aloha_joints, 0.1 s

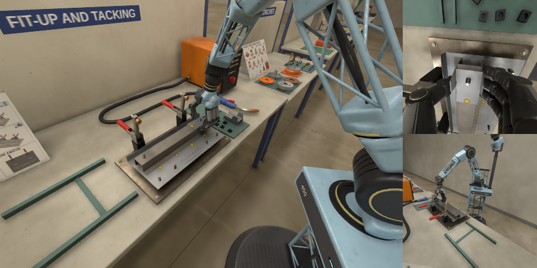R joints 25 37 -30 110 44 41 129, 522 -452 896, 18 5 -98, -82 56 -12, 53, tips 0 -42 176, 30 35 179, 0 34 178, -30 33 178. Torso joints 476. Base. Camera 472 284 1433, 4 -77 -64, -99 -10 5
[0.433, 0.645, -0.531, 1.915, 0.770, 0.720, 2.260, 0.35, 0.000, -0.042, 0.176, 0.030, 0.035, 0.179, 0.000, 0.034, 0.178, -0.030, 0.033, 0.178, 0.476, 0.000, 0.000, 0.000]

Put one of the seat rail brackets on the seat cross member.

[0.436, 0.648, -0.528, 1.916, 0.774, 0.716, 2.255, 0.25, 0.000, -0.024, 0.172, 0.030, 0.025, 0.176, 0.000, 0.024, 0.176, -0.030, 0.023, 0.176, 0.476, 0.000, 0.000, 0.000]
